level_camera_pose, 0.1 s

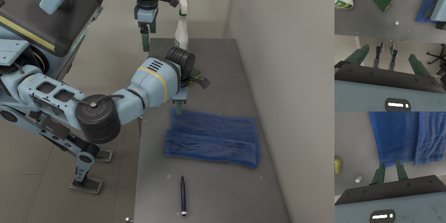R 48 690 637, 3 100 -1, -5 -1 -100, 30. L -59 515 807, 0 100 0, -15 0 -99, 110. Camera 753, 0 75 66, 100 -1 0
R512672409503600499495499400030 L485629452500600500485500401110

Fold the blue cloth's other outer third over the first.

R509678411501600500495500400030
